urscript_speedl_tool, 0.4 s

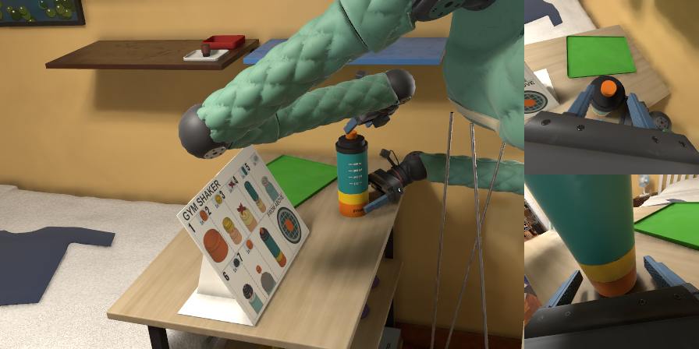R 201 859 1662, -89 29 -35, -36 0 93, 110. L 205 620 1636, -38 68 63, 86 0 52, 60. Base. Camera 889, -4 41 91, 100 9 0

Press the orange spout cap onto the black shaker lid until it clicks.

speedl(in_tool([0.014, 0.000, -0.193, 0.00, 0.00, 0.00]), a=5) # right
rq_move(0) # right
speedl(in_tool([-0.079, 0.101, -0.123, 0.00, 0.00, 0.00]), a=5) # left
rq_move(116) # left
set_base([0.000, 0.000, 0.000])
